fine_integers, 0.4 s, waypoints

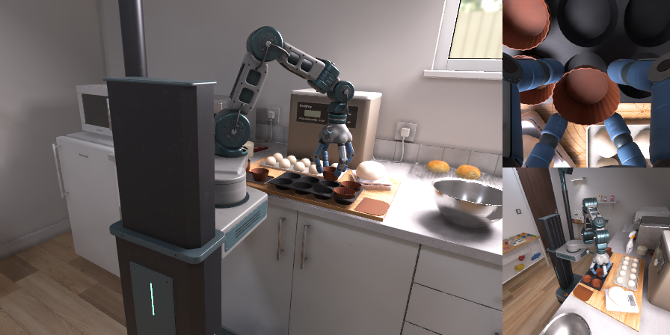R 430 -217 947, 0 0 -100, 75 66 0, 65, tips 0 -42 157, 41 0 158, 0 42 158, -42 0 158. Base. Camera -632 -446 1281, 85 43 -31, 46 -89 2
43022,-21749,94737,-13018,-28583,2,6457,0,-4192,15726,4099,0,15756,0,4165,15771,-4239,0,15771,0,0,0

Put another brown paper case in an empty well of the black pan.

43027,-21671,91891,-13021,-28586,5,4923,0,-4013,15683,3796,0,15697,0,3865,15686,-4014,0,15698,-4,0,0
